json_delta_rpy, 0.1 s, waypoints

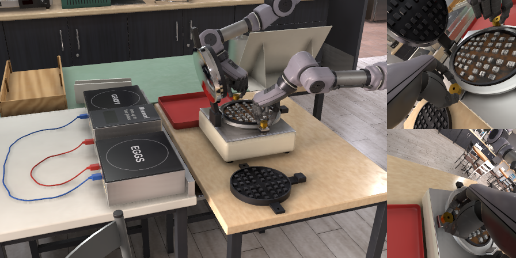R 498 -102 130, 1 0 -100, -80 60 0, 10, tips 14 29 124, 22 63 125, 5 45 63, -12 42 56, -28 39 51. L 488 132 130, -1 0 -100, -89 45 0, 9, tips 14 -29 124, 22 -63 125, 5 -44 64, -12 -42 56, -28 -39 51. Base. Camera 1037 1306 747, -23 -86 -45, -97 26 0

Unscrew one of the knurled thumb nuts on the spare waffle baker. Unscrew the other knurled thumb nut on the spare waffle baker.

{"right": {"position": {"x": 0.1, "y": -0.4, "z": -0.6}, "rotation": {"roll": -0.5, "pitch": 0.3, "yaw": -26.1}, "grip": 0.12, "thumb": {"thumb_x": -0.3, "thumb_y": -1.9, "thumb_z": 0.1}, "index": {"index_x": 0.1, "index_y": 1.9, "index_z": 0.0}, "middle": {"middle_x": 0.0, "middle_y": -0.5, "middle_z": 0.6}, "ring": {"ring_x": 0.2, "ring_y": -0.4, "ring_z": 0.1}, "little": {"little_x": 0.4, "little_y": -0.4, "little_z": 0.6}}, "left": {"position": {"x": 1.0, "y": 0.5, "z": -0.3}, "rotation": {"roll": 0.3, "pitch": -0.2, "yaw": -26.9}, "grip": 0.12, "thumb": {"thumb_x": 0.1, "thumb_y": 0.9, "thumb_z": 0.0}, "index": {"index_x": 0.1, "index_y": -2.1, "index_z": 0.3}, "middle": {"middle_x": 0.0, "middle_y": 0.0, "middle_z": 0.6}, "ring": {"ring_x": 0.2, "ring_y": 0.3, "ring_z": 0.1}, "little": {"little_x": 0.1, "little_y": 0.4, "little_z": 1.7}}, "base": {"forward": -0.1, "left": 0.3, "turn_left": 0.0}}
